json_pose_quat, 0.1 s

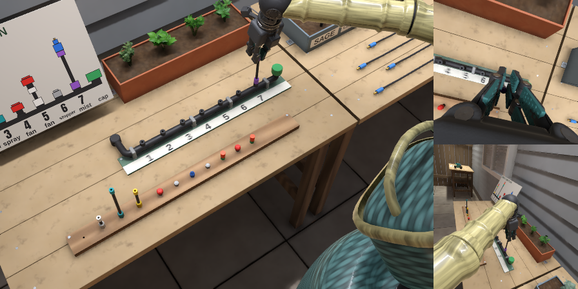R 846 -197 169, 25 4 -97, 13 -99 0, 12. Camera -13 351 1159, 51 -25 -82, -44 -90 0
{"arm": {"position": [0.846, -0.197, 0.169], "rotation": [0.010, -0.990, -0.062, -0.128], "gripper": 0.012}}

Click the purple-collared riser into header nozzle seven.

{"arm": {"position": [0.845, -0.197, 0.173], "rotation": [0.009, -0.990, -0.063, -0.128], "gripper": 0.030}}
